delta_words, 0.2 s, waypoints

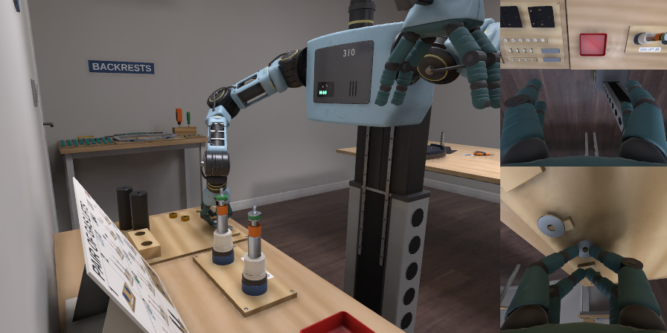R -113 388 1019, -8 89 45, -98 1 -20, 12, tips 19 -13 130, 19 15 130, -19 9 130, -19 -4 129. L 242 4 448, 0 100 0, -51 0 86, 112, tips 19 66 131, 19 -66 131, -19 -66 131, -19 66 131. Base. Camera 416, 0 21 98, 100 0 0

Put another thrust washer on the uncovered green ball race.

R right 0 close 12t500504499i500494498m500494498r500504498 L right 0 B500500500
